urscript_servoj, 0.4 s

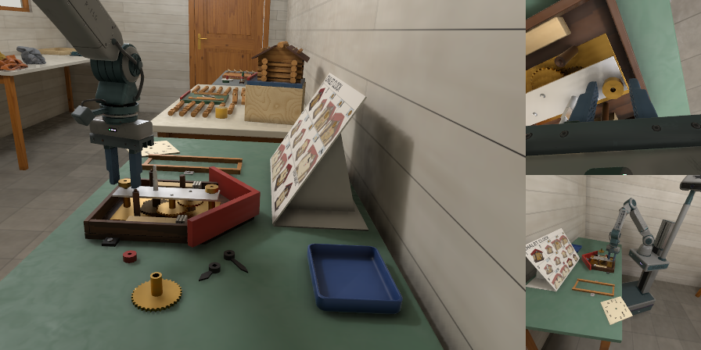R joints 33 40 59 118 -46 49 6, 488 92 894, 0 0 -100, -72 69 0, 39. Torso joints 496. Base. Camera 414 -680 1186, 41 84 -35, 91 -42 5
servoj([0.5842, 0.6975, 1.0243, 2.0523, -0.8031, 0.8599, 0.1019])
rq_move(164)
set_torso([0.496])
set_base([0.000, 0.000, 0.0000])

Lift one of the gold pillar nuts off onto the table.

servoj([0.4449, 0.5851, 0.8155, 2.0528, -0.6114, 0.7613, 0.8638])
